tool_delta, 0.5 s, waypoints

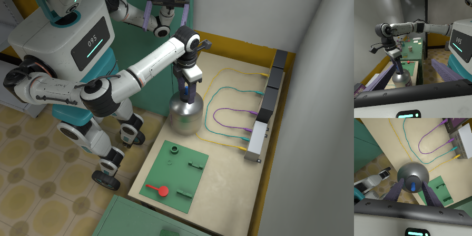R 13 739 596, 0 100 0, 47 0 -88, 64. L -70 581 779, -18 31 -93, -98 0 19, 128. Base. Camera 927, -2 83 55, 100 3 0

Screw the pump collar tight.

R501500501500499380500 L500500500 B500500500
